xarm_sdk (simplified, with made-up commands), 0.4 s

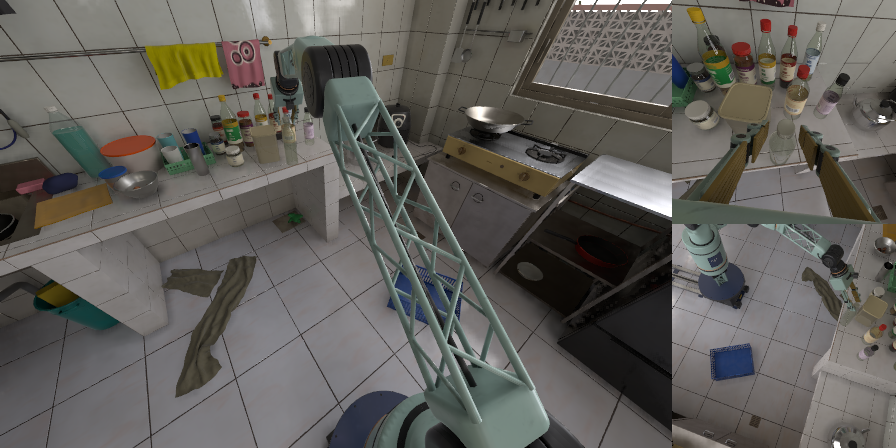R 1248 375 1050, 63 20 -75, 29 -96 0, 60. Base. Head -4 44. Camera 62 205 1450, 72 -5 -69, -7 -100 0
arm.set_servo_cartesian([1247.6, 374.7, 1050.2, -179.9, -41.3, 17.0])
arm.set_gripper_position(292)
base.move(0.0, 0.0, 0.0)
head.move(-3.9, 43.9)

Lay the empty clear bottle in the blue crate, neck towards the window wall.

arm.set_servo_cartesian([1255.4, 376.7, 1048.9, -179.9, -42.2, 17.0])
